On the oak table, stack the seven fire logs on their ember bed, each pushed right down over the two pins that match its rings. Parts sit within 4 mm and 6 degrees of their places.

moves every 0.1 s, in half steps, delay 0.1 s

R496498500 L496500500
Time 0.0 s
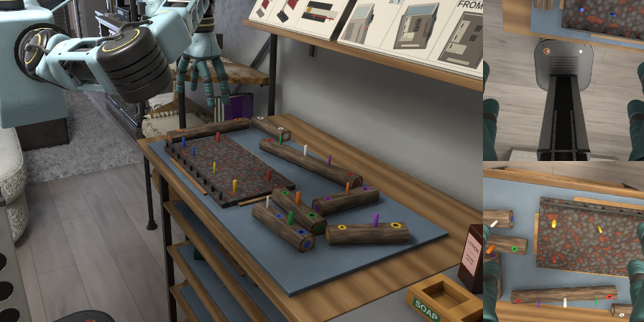C525 R480571497500600500440500580112t519434631i519566631m481566631r481434631e460540428 L445562575500600500560500420112t519566631i519434631m481434631r481566631e382519617

B503497497
B512490488
R500500500 B523479477
B532469467
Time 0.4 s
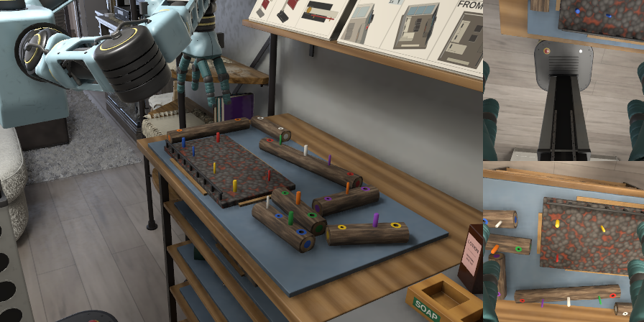C525 R482570495500600500442500582112t519434631i519566631m481566631r481434631e461540426 L448561573501600500558500418112t519566631i519434631m481434631r481566631e386519617

B539462460
B542459455
L500498496 B542460455
B538463460
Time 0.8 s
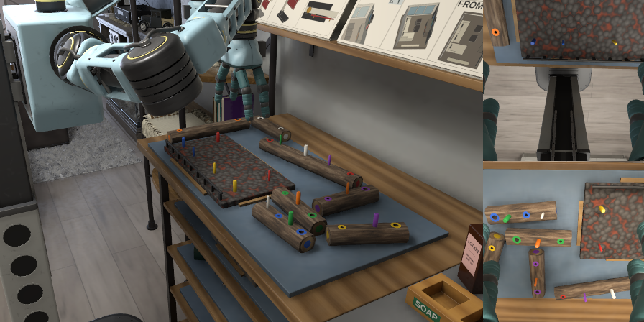C525 R504572477499600500452500588112t519434631i519566631m481566631r481434631e472540413 L480562558499600500548500412112t519566631i519434631m481434631r481566631e418519611

B532470467
B523479476
B511490488
hold
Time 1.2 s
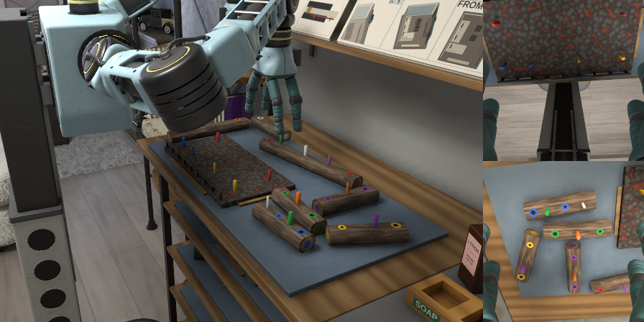C525 R517572462499600500460500592112t519434631i519566631m481566631r481434631e480540400 L500562545499600500540501408112t519566631i519434631m481434631r481566631e446519602

hold
hold
hold
hold
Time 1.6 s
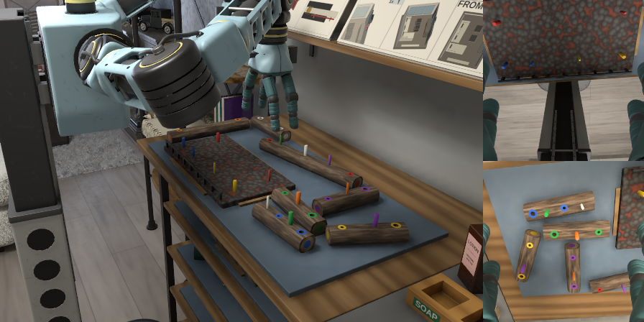C525 R515571463500600500460500592112t519434631i519566631m481566631r481434631e480540399 L498561546500600500540500408112t519566631i519434631m481434631r481566631e447519602

hold
hold
hold
hold
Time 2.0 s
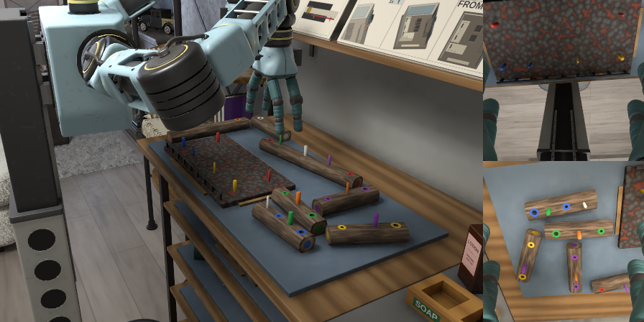C525 R516571462500600500460500592112t519434631i519566631m481566631r481434631e481540399 L499562545500600500540500408112t519566631i519434631m481434631r481566631e448519601

hold
hold
R505508516500490498500t500502500i500498500m500498500r500502500 L497502514500494500500t500498500i500502500m500502500r500497500
R510516535500478498500t500512500i500488500m500488500r500512500 L492506530500486500500t500488500i500512500m500512500r500488500
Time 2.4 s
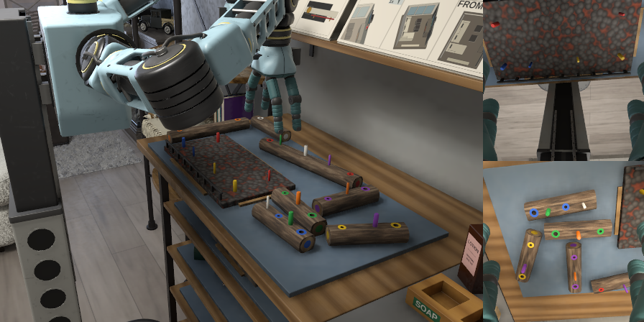C525 R516571462500600500460500592112t519434631i519566631m481566631r481434631e481540399 L499562546500600500540500408112t519566631i519434631m481434631r481566631e448519601

R519528563500462496500 L489512553500476500500t500488500i500512500m500512500r500488500
R527540586502448494500t500511500i500489500m500489500r500511500 L488518571500468500500t500489500i500511500m500511500r500489500
R535548602502438492500t500511499i500490499m500490499r500510499 L488522583500462500500t500489500i500511500m500511500r500489500
R536554608502432492500t500511500i500489500m500489500r500511500 L487524587500458500500t500489500i500511500m500511500r500489500
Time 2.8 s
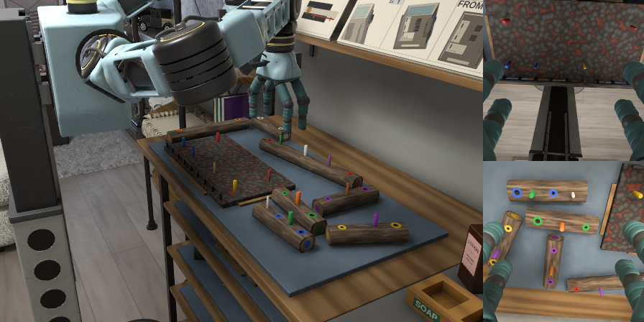C525 R520577473502600500439501579090t519447631i519553632m481553632r481447632e485533404 L498564555500600500553500415090t519553631i519446631m481446631r481553631e444520607

R538554610502430492500t500511500i500489500m500489500r500511500 L487524589500456500500t500489500i500511500m500511500r500489500
R538554610503430490500t500510500i500488500m500488500r500512500 L485522587500456500500t500489500i500511500m500511500r500489500
R538554610503430490500t500505500 L485522589500456500500t500496500i500509500m500509500r500491500
R538554610503430490500t500504500i500496500m500496500r500504500 L485522589502458500500t500496500i500504500m500504500r500496500
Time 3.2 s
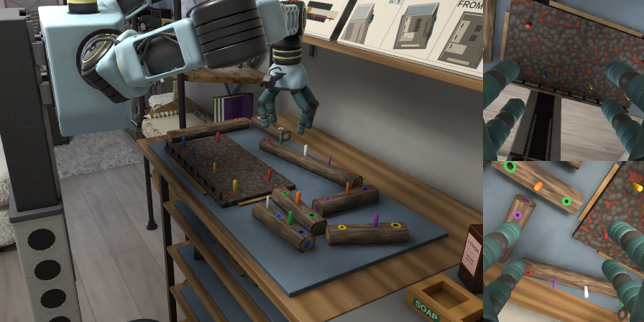C525 R528587493505600502412504547064t519461631i519541631m481541631r481459631e496526418 L496569571500600499574500432064t519539631i519459632m481459632r481541631e436523616

R538556610501430490500t500503500i500496500m500496500r500504500 L487524589502456500500t500499500e454512534
R538556610501430488500t500511499i500486498m500486498r500514498 L487524589502456500500t500492499i500509499m500509499r500491499
R538556610499430488500t500504499i500494499m500494499r500506499 L487522587500456500500t500499500i500501500m500501500r500499500
R538554610499430488500t500498500i500502500m500502500r500498500 L485522587500458500500t500493499i500512499m500512499r500488499
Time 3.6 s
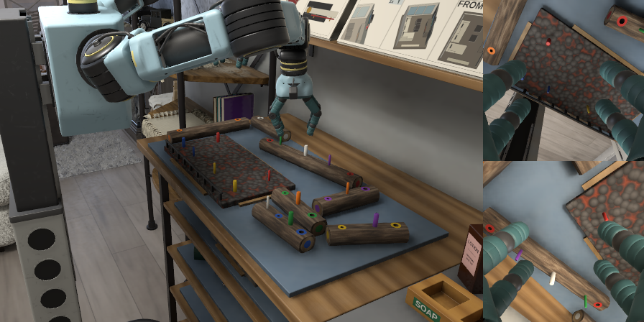C525 R534596510508600504401508512053t519466631i519535631m481535631r481465631e506525436 L494572585500600500588500452057t519536631i519463631m481463631r481537631e428526623

R540554610499430486500 L485522585500460500500t500503500i500498500m500498500r500502500
R540554610499430486500 L488522581502462500500
R538552606497432486500i500502500m500502500r500498500 L490516566502468500500
R535550600495436488500 L493510548502476500500
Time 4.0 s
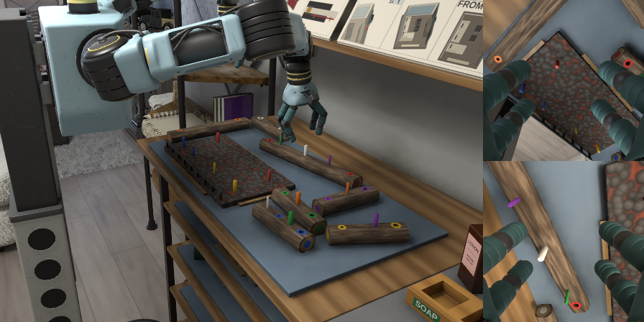C525 R542607532513599507408515465056t519464631i519536631m481536631r481464631e511531455 L492577602500600499598500478054t519536631i519466631m481466631r481534631e420529627

R530540580497448488500 L495506524502486500500
R521530557499462490500
R512516531500478494500
L498498496500500500500
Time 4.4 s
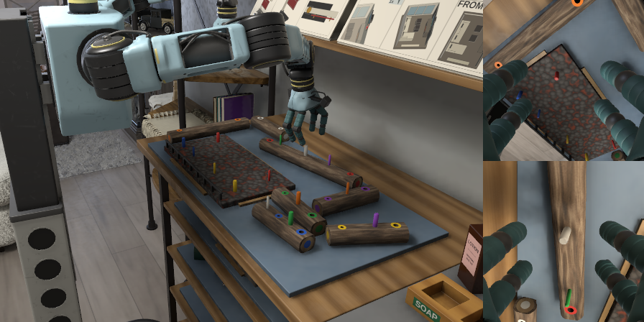C525 R547614546516598508423518438056t519464631i519536631m481536631r481464631e511539471 L491579607500600500599500487056t519536631i519464631m481464631r481536631e418531628

hold
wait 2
L498498498
L498496496
R498498496 L496496496
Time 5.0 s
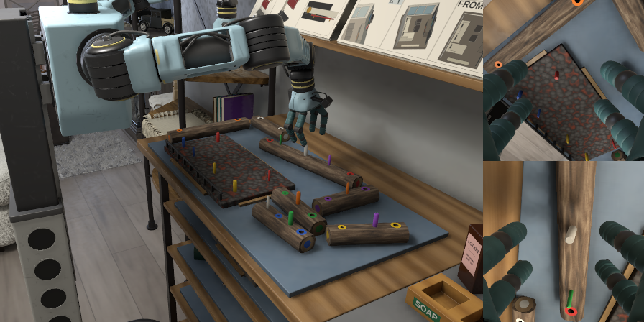C525 R548614547517598509425518437056t519464631i519536631m481536631r481464631e511540473 L491578607500600500599500487056t519536631i519464631m481464631r481536631e418531628

hold
hold
hold
R498516498498500504500t500499500i500501500m500501500r500499500
R500538498495500510500
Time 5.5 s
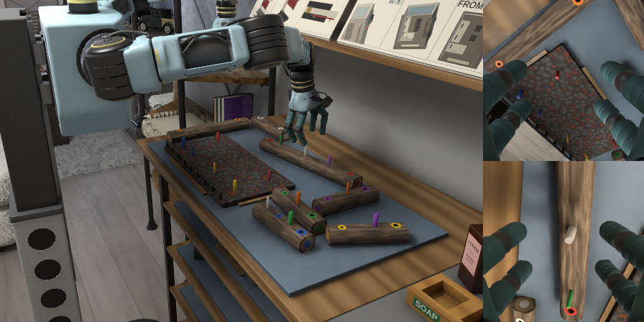C525 R548614547517598509425519437056t519464631i519536631m481536631r481464631e511540473 L491578607500600500599500487056t519536631i519464631m481464631r481536631e418531628

R502564498491500518500
R502580498489500521500
R500578498489498519500
R498564496491500516500
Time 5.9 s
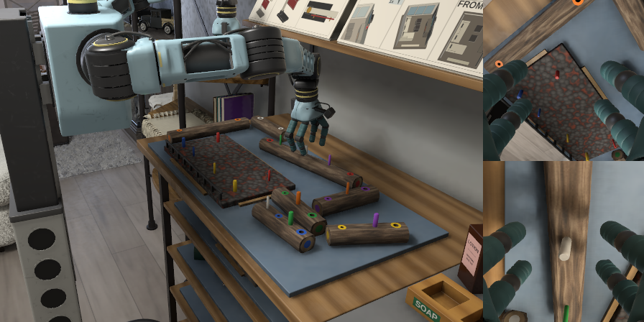C525 R548623547508600504424509436058t519463631i519537631m481537631r481463631e510547479 L491578607500600500599500487056t519536631i519464631m481464631r481536631e418531628

R498536496
R496516496498500504500
R496502498
L498498496
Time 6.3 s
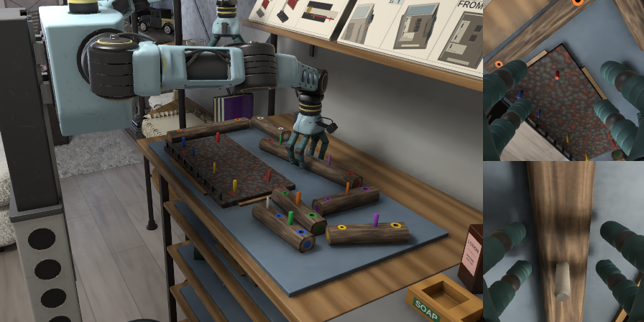C525 R548632547500600500423500436058t519463631i519537631m481537631r481463631e507555485 L491578607500600500599500487056t519536631i519464631m481464631r481536631e418531628

hold
Rt500506500i500494500m500494500r500506500
R500500496t500512500i500488500m500488500r500512500
Rt500512500i500488500m500488500r500512500
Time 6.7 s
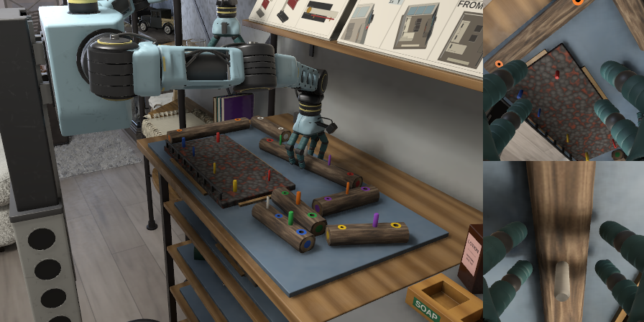C525 R548632547500600500424500435053t519466631i519534631m481534631r481466631e507555485 L491578607500600500599500487056t519536631i519464631m481464631r481536631e418531628

R498502496t500504499i500494499m500494499r500506499
R496498498t500514496i500477493m500478493r500522493
R494484498t500527489i500459480m500459480r500540480
R488464497500502500500t500535483i500451469m500451469r500549469
R458450502500506500500m500452470r500548470
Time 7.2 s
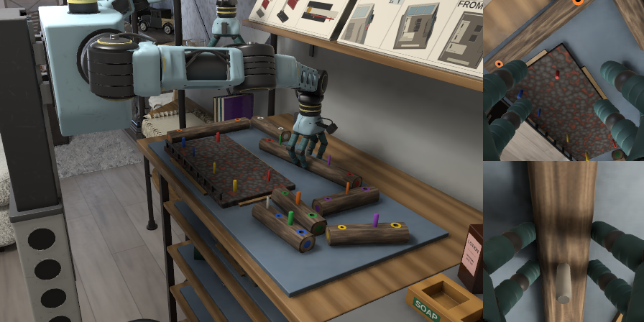C525 R548632547500600500424500435038t519473630i519527631m481527631r481473631e507555485 L491578607500600500599500487056t519536631i519464631m481464631r481536631e418531628

R422446504500510500500t500533485
R393452508500514500500t500532485
R379458510500516502500i500451469r500547471e505448476
R373464509500516502500e501454490
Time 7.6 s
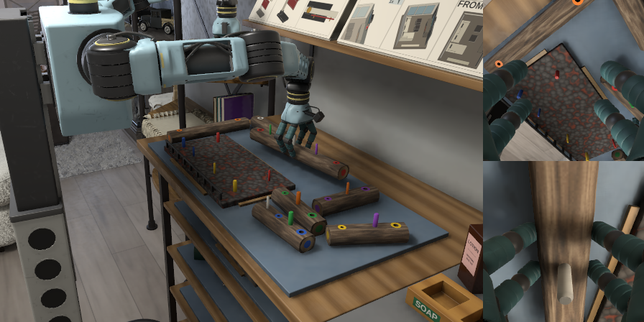C525 R537624548501600500420501439037t519474630i519527631m481527631r481474630e510546479 L491578607500600500599500487056t519536631i519464631m481464631r481536631e418531628

R371468509500516504500e496456498
R373470509500516504500e494464506
R381474510498514504500
R409492507498512502500
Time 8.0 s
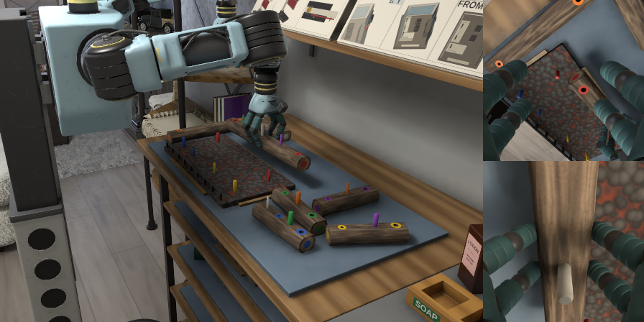C525 R515618550500600500415500448037t519474630i519527631m481527631r481474630e509538477 L491578607500600500599500487056t519536631i519464631m481464631r481536631e418531628

R440510505
R472516500500504502500
hold
hold
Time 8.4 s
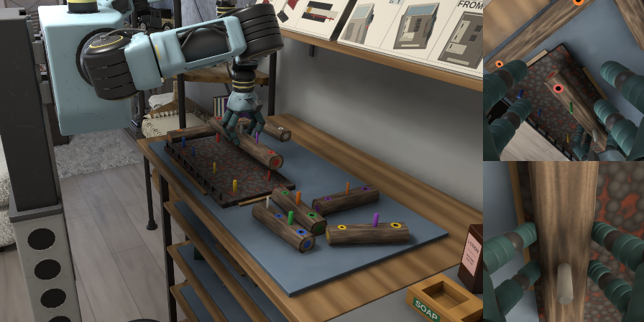C525 R503619551500600499412499452037t519474630i519527631m481527631r481474630e508536480 L491578607500600500599500487056t519536631i519464631m481464631r481536631e418530628

hold
hold
R494502498
R494508498502498500500
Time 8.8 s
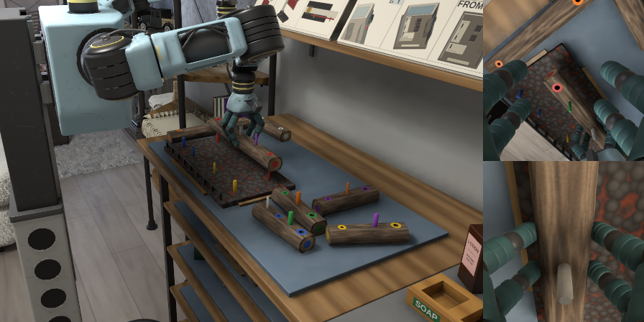C525 R503619551499600499412499453037t519474630i519527631m481527631r481474630e508536480 L491578607500600500599500487056t519536631i519464631m481464631r481536631e418530628

R494514498
R498516498
R498518498
R498516498
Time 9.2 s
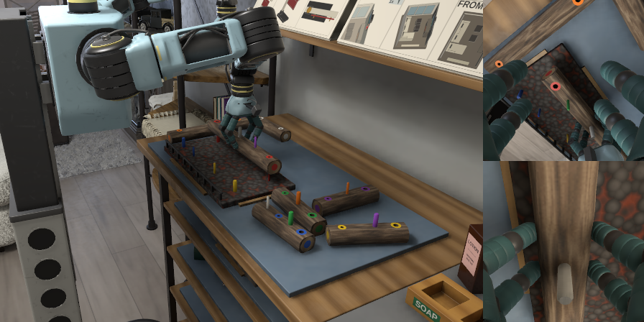C525 R502621551499600500412499452037t519474630i519527631m481527631r481474630e508538480 L491578607500600500599500487056t519536631i519464631m481464631r481536631e418530628

R498514498
hold
hold
hold
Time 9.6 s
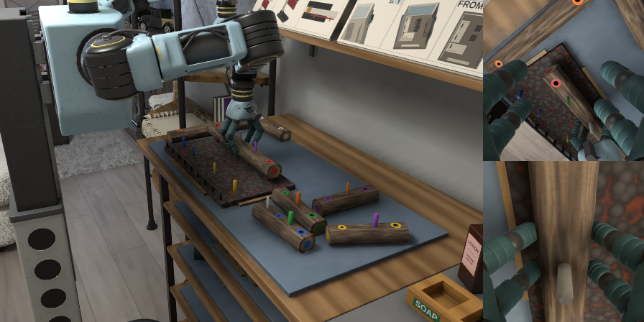C525 R502624551499600500412499452037t519474630i519527631m481527631r481474630e508539481 L491578607500600500599500487056t519536631i519464631m481464631r481536631e418530628

hold
R498508498
R498520498
R498528498
R498530498
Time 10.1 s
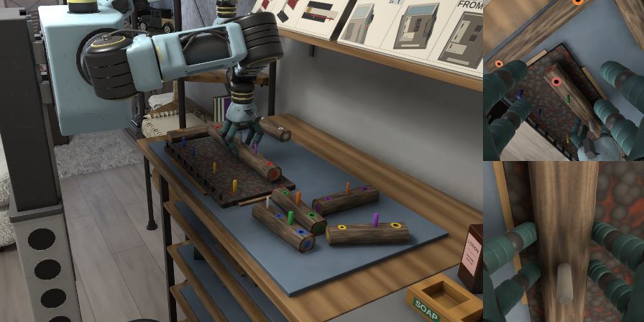C525 R502626551499600500412499452037t519474630i519527631m481527631r481474630e508540481 L491578607500600500599500487056t519536631i519464631m481464631r481536631e418530628

R498526500
R498518500
R498512498
R498506498
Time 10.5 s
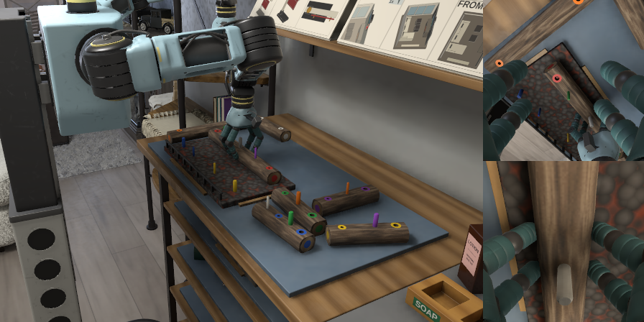C525 R502629551499600500412499452037t519474630i519527631m481527630r481474630e508542482 L491578606500600500599500487056t519536631i519464631m481464631r481536631e418530628

hold
hold
R496504498
hold
hold
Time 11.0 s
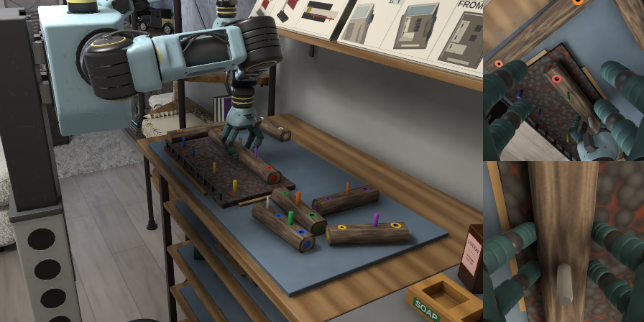C525 R502629551499600500412499452037t519474630i519527631m481527630r481474630e508542482 L491578607500600500599500487056t519536631i519464631m481464631r481536631e418531628

Rt500525490i500461481m500461481r500539481 L508508500502494496500
Rt500509498i500485496m500485496r500514496 L520520501504488492500
Rt500499500i500501500m500501500r500499500 L538538504507478486500
R498498498t500497500i500503500m500503500r500497500 L552550507507470482500
R498482498t500496500i500505500m500505500r500496500 L560560509507464478500
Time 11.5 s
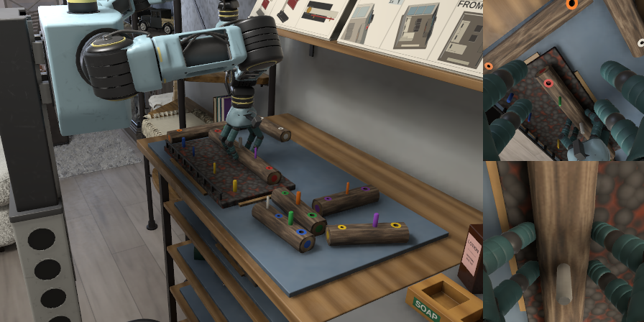C525 R502629551499600500412499452039t519472630i519528631m481527631r481472630e508542482 L494581607504600502600496493056t519536631i519464631m481464631r481536631e419531628

R502462494500498500500t500495500i500506500m500506500r500495500 L564564509507462474500
R515438475500492500500t500495501 L564564507507462472500e528514492
R531426452500484500500t500497501i500503500 L566564508508462470500
R550432423500476500500r500499501 L566564508506462470500
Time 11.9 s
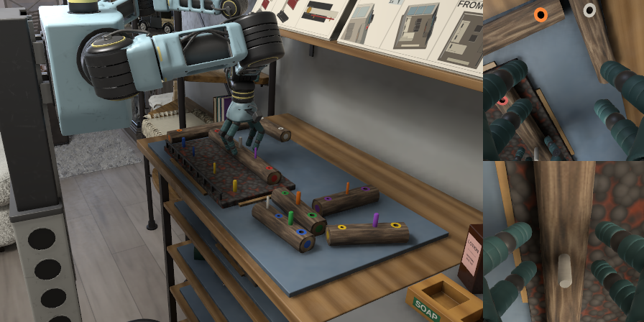C525 R503623550499600500413499451050t519467630i519533631m481533631r481467630e509539479 L506593610516598509597483515056t519537631i519464631m481464631r481536631e424534627

R561450405500468500500r500499501 L566566508504464470500
R570468394500464500500 L566564508502464470500
R572480392500464500500 L562562507500466472500
R572488390498464500500 L550550507499472476500
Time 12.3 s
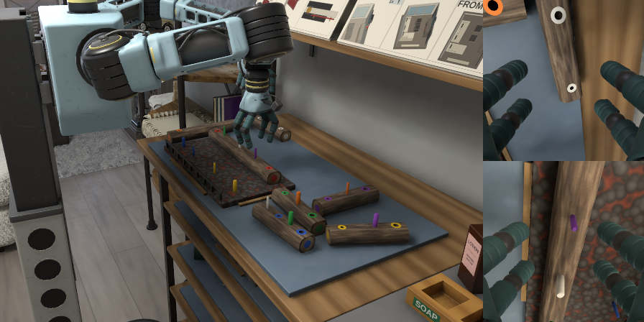C525 R513614536499600500423500436052t519466631i519534631m481534631r481466631e511534463 L518604612529594516588467535056t519537631i519464631m481464631r481536631e430538625

R572494388498462500500e493502407 L536536506499480480500
R572498388498462500500 L520520503501488488500
R572500388500462500500 L508508500
R572502390498464498500
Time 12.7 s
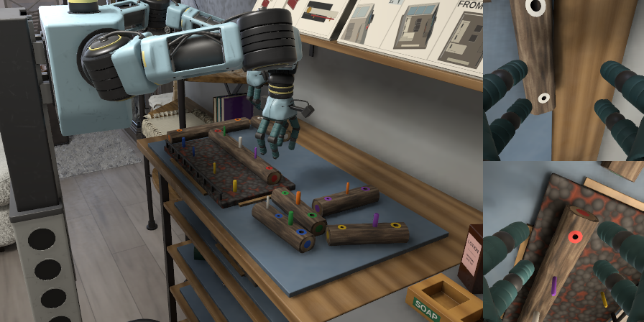C525 R527612516499600500439500420052t519466631i519534631m481534631r481465631e511534445 L526612613537590520577457547056t519537631i519464631m481464631r481536631e434542623

R572502390498464498500 L498498498500500498500
R572504392498462498500
R572504392500462500500
R572506392500462500500
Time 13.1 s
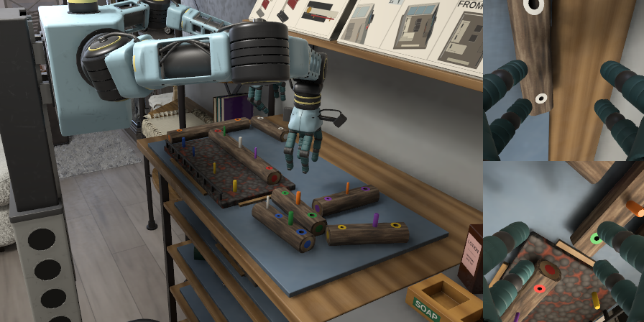C525 R540612497499600500459500409052t519466631i519534631m481534631r481465631e507537430 L526612613538590521576456548056t519537631i519464631m481464631r481536631e434543623

R572506392500464498500e482510463
R572508392498464498500
R570508392498462498500
R570508394498462498500
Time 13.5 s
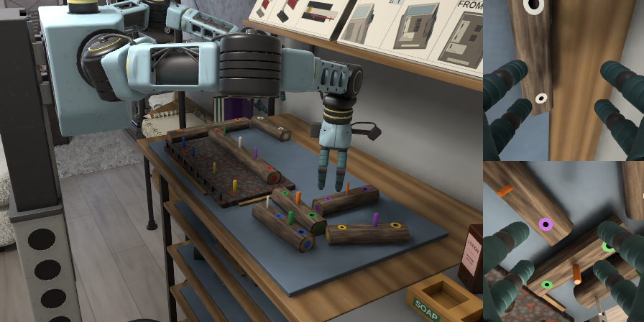C525 R553614478499600501481501402052t519466631i519534631m481534631r481466631e503539422 L526612613538590521576456547056t519537631i519464631m481464631r481536631e434543623

R565508399500464498500
R555506417500472498500
R539504438498480498500
R522502467498488498500
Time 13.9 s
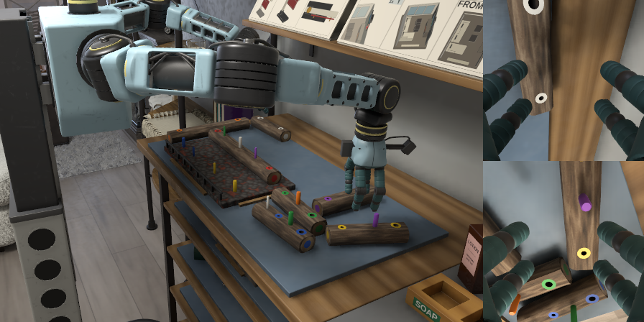C525 R565615460499600501502501400052t519466631i519534631m481534631r481466631e502542420 L526612613538590521576456547056t519537631i519464631m481464631r481536631e434543623

hold
hold
hold
hold
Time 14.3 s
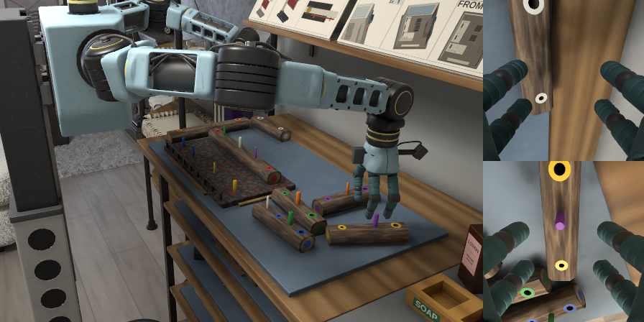C525 R568616456499600500507500400052t519466631i519534631m481534631r481466631e502543420 L526612613538590521576456547056t519537631i519464631m481464631r481536631e434543623

hold
hold
R496498502 L498500502
R496498504
hold
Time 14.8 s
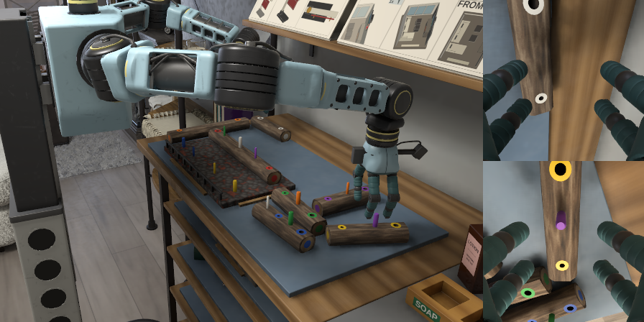C525 R568616456500600500507500400052t519466631i519534631m481534631r481466631e502543420 L527612613538590521576456547056t519537631i519464631m481464631r481536631e434543623

L496500502
hold
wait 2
R498514500t500497501i500503501m500503501r500497500
R498534500
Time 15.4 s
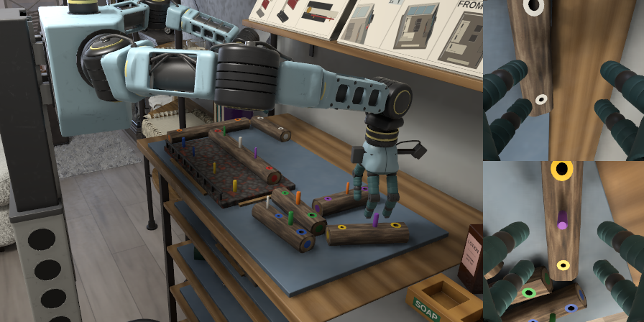C525 R568616456500600500507500400053t519466631i519534631m481534631r481465631e502543420 L526612613538590521576456547056t519537631i519464631m481464631r481536631e434543623

R500558502t500498500
R500572502500500498500i500501500m500501500r500499500
R498568500
R496554500e509516517 L498498500
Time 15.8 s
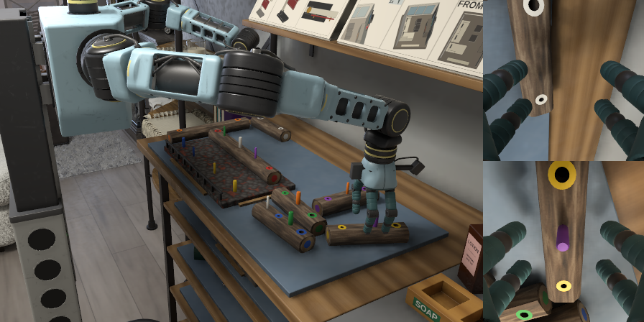C525 R569627456500600500507500400058t519463631i519537631m481537631r481463631e504546422 L526612613538590521576456547056t519537631i519464631m481464631r481536631e434543623

R496532500
hold
hold
hold
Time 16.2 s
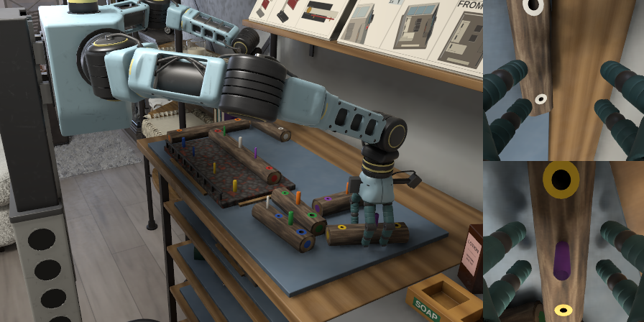C525 R569632456500600500507500400058t519463631i519537631m481537631r481463631e505548424 L526612613538590521576456547056t519537631i519464631m481464631r481536631e434543623

Rt500506500i500494500m500494500r500506500
R498500500t500512500i500488500m500488500r500512500
R498502500t500512500i500488500m500488500r500512500
R498498500t500504499i500494499m500494499r500506499
R496482502t500514496i500478493m500478493r500522493
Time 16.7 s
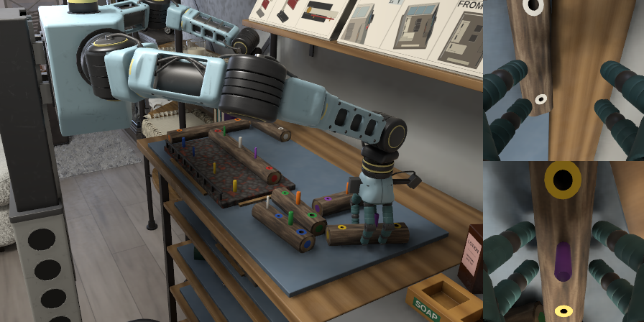C525 R569633456500600500507500400041t519472631i519529632m481529631r481471631e505548424 L526612613538590521576456547056t519537631i519464631m481464631r481536631e434543623

R492462506500502500500t500527489i500459480m500460480r500540480
R475434517500508500500t500534483i500450469m500451469r500549469
R458416532500518500500t500533484i500451470m500452470r500548470
R435414549500526500500r500547471
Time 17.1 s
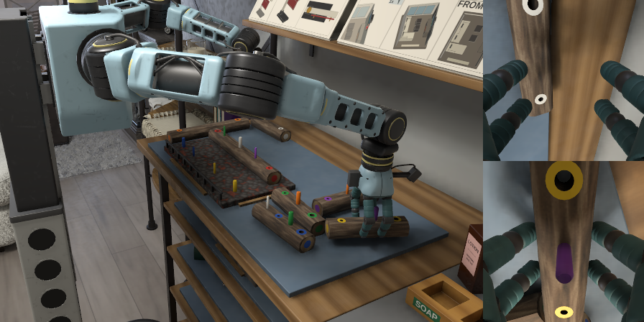C525 R568627457500600500506500400037t519474630i519527631m481527631r481474630e504546422 L527612613538590521577456547056t519537631i519464631m481464631r481536631e434543623

R421424562500532500500i500451469
R408444571500538502500
R402460577500542502500e492480494
R398476579500544502500e500482504
